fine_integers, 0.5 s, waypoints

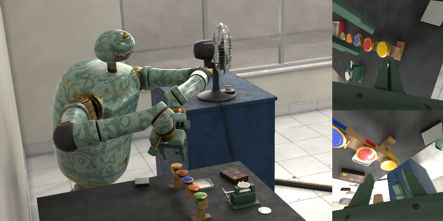R 500 -289 131, -1 51 -86, -100 -2 0, 56. L 485 -207 118, 22 -66 -72, -43 60 -68, 3. Camera 1091 -1822 832, -35 88 -31, 93 35 -6
50046,-28948,13133,-19390,19028,5265,5580,48451,-20701,11771,-7788,27709,-11550,323

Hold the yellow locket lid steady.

50037,-28665,12265,-19396,19023,5264,5580,48632,-21476,10404,-7754,27688,-11552,662
